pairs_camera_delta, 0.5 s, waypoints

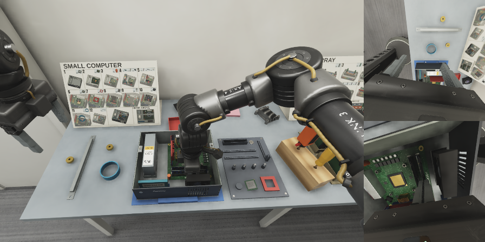R 30 181 657, 0 68 73, 5 73 -68, 2. L -330 28 446, 0 68 73, 18 -72 67, 87. Base. Head -3 47. Camera 651, 0 -68 -73

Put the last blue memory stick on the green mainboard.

R: position x=+0 y=+10 z=+11 rotation rx=+0.0 ry=+0.0 rz=+0.1 grip=-2 | L: position x=+0 y=+0 z=+0 | base forward=+0 left=+0 turn_left=+0.0 | head pan=+0.2 tilt=+0.1
